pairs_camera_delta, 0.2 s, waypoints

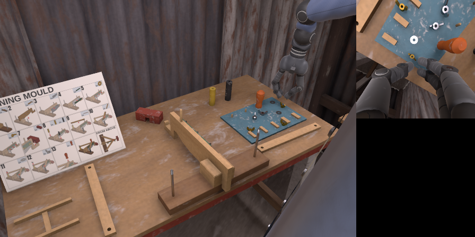R 464 -111 1322, -10 82 56, -88 -33 33, 8, tips 0 -16 177, 15 14 178, -15 15 178. Base. Camera 1593, -3 -81 -59

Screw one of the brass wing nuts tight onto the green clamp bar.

position x=+0 y=+9 z=+7 rotation rx=+0.3 ry=+0.3 rz=-0.5 grip=-1 thumb thumb_x=+0 thumb_y=+0 thumb_z=+0 index index_x=+0 index_y=+0 index_z=+0 middle middle_x=+0 middle_y=+0 middle_z=+1 | base forward=+0 left=+0 turn_left=+0.0
